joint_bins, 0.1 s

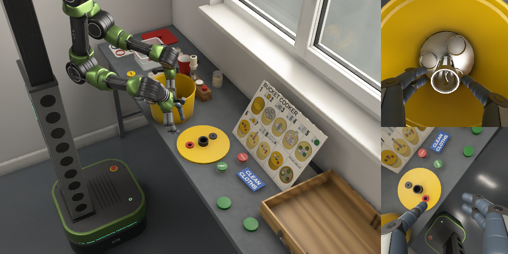R joints 62 -18 121 44 -93 75, 312 -469 1042, 25 -27 -93, -75 -66 -1, 66, tips 0 -42 146, 12 41 147, -12 41 147. L joints -51 25 56 -34 -96 -66, 442 -135 939, -2 -4 -100, 46 89 -5, 67, tips 0 42 145, 12 -41 146, -12 -42 146. Torso joints 837. Base. Camera -222 -1565 2152, 35 65 -68, 88 -48 -1

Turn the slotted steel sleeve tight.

128 128 128 128 128 128 133 128 128 128 128 128 128 128 128 128 131 136 116 146 117 165 136 128 128 128 128 128 128 128 128 128 128 128 128 128
